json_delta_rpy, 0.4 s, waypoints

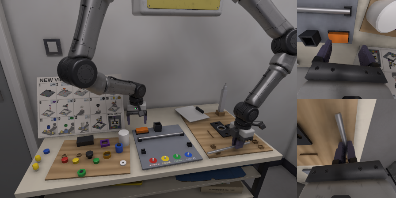R -150 -298 45, 0 0 -100, -100 -8 0, 10. L 101 132 91, 0 -1 -100, 17 99 -1, 75. Base. Camera -713 288 584, 88 -24 -41, -25 -97 1

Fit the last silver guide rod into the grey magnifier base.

{"right": {"position": {"x": 26.0, "y": 89.3, "z": 12.7}, "rotation": {"roll": 0.3, "pitch": 0.0, "yaw": -1.9}, "grip": 0.07}, "left": {"position": {"x": -2.3, "y": 58.3, "z": 15.0}, "rotation": {"roll": 0.1, "pitch": -0.1, "yaw": -16.9}, "grip": 0.68}}
